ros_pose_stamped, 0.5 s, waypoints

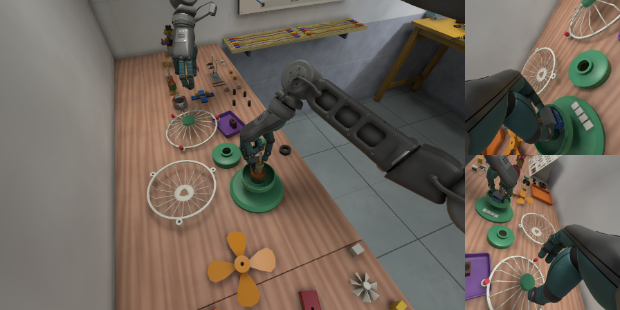R 481 -338 199, 0 1 -100, 43 90 0, 54, tips 15 12 125, 24 82 125, 6 81 125, -10 40 66. L 387 -29 111, 2 31 -95, -97 25 6, 16, tips 15 -25 124, 15 -68 125, 7 -45 63, -10 -43 55. Base. Camera 568 296 560, -21 -61 -76, -94 34 -1
right_pose: {position: {x: 0.4805, y: -0.3376, z: 0.1990}, orientation: {x: -0.222, y: -0.975, z: -0.002, w: 0.002}}
right_gripper: {position: 0.0541}
right_thumb: {thumb_x: 0.0148, thumb_y: 0.0124, thumb_z: 0.1247}
right_index: {index_x: 0.0237, index_y: 0.0815, index_z: 0.1250}
right_middle: {middle_x: 0.0059, middle_y: 0.0813, middle_z: 0.1253}
right_ring: {ring_x: -0.0098, ring_y: 0.0405, ring_z: 0.0661}
left_pose: {position: {x: 0.3873, y: -0.0295, z: 0.1108}, orientation: {x: -0.601, y: 0.784, z: 0.117, w: 0.102}}
left_gripper: {position: 0.0163}
left_thumb: {thumb_x: 0.0154, thumb_y: -0.0253, thumb_z: 0.1241}
left_index: {index_x: 0.0147, index_y: -0.0678, index_z: 0.1253}
left_middle: {middle_x: 0.0069, middle_y: -0.0454, middle_z: 0.0626}
left_ring: {ring_x: -0.0099, ring_y: -0.0431, ring_z: 0.0554}
base: {forward: 0.0000, left: 0.0000, turn_left: 0.000}

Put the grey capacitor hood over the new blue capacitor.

right_pose: {position: {x: 0.4802, y: -0.3383, z: 0.1991}, orientation: {x: -0.222, y: -0.975, z: -0.002, w: 0.002}}
right_thumb: {thumb_x: 0.0145, thumb_y: 0.0122, thumb_z: 0.1248}
right_index: {index_x: 0.0237, index_y: 0.0816, index_z: 0.1250}
right_middle: {middle_x: 0.0059, middle_y: 0.0812, middle_z: 0.1253}
right_ring: {ring_x: -0.0098, ring_y: 0.0399, ring_z: 0.0655}
left_pose: {position: {x: 0.3844, y: -0.0308, z: 0.1040}, orientation: {x: -0.602, y: 0.784, z: 0.117, w: 0.098}}
left_gripper: {position: 0.0012}
left_thumb: {thumb_x: 0.0168, thumb_y: -0.0429, thumb_z: 0.1195}
left_index: {index_x: 0.0175, index_y: -0.0499, index_z: 0.1203}
left_middle: {middle_x: 0.0069, middle_y: -0.0455, middle_z: 0.0627}
left_ring: {ring_x: -0.0099, ring_y: -0.0423, ring_z: 0.0559}
base: {forward: -0.0001, left: 0.0000, turn_left: 0.000}
